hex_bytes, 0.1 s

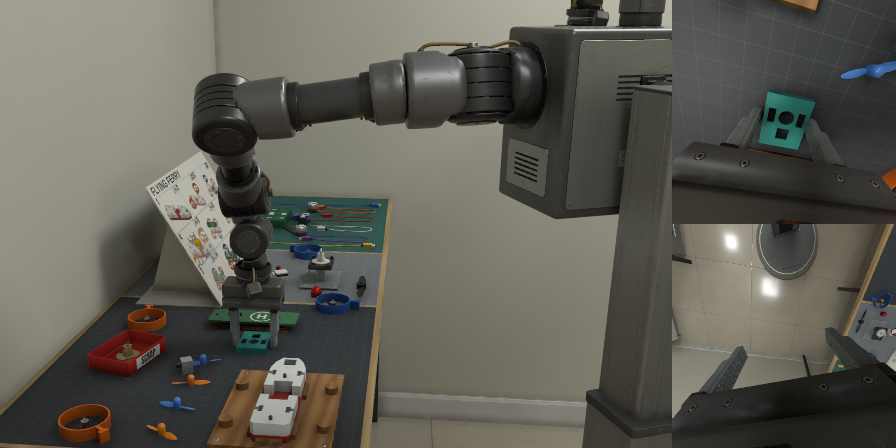R 488 145 1493, 0 100 0, -96 0 -27, 110. L -154 606 1288, 0 100 0, -100 0 9, 62. Camera 619, 0 28 96, 100 0 0

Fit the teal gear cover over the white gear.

800800800800800800000801800804800800800962
